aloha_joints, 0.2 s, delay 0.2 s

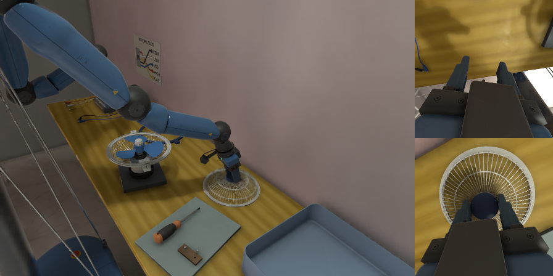R joints 12 34 37 0 -50 -1, 662 -338 61, 34 -7 -94, -20 -98 0, 52. L joints 4 -8 124 0 -112 -26, 385 238 218, 8 0 -100, -37 -93 -3, 55. Torso joints 831. Base. Camera 43 -947 718, 53 68 -50, 80 -59 5
[0.076, -0.136, 2.171, 0.002, -1.958, -0.458, 0.59, 0.209, 0.586, 0.639, 0.007, -0.872, -0.009, 0.55, 0.831, 0.000, 0.000, 0.000]

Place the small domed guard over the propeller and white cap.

[0.078, -0.138, 2.174, 0.002, -1.958, -0.459, 0.59, 0.199, 0.490, 0.905, 0.001, -1.041, 0.004, 0.50, 0.831, 0.000, 0.000, 0.000]
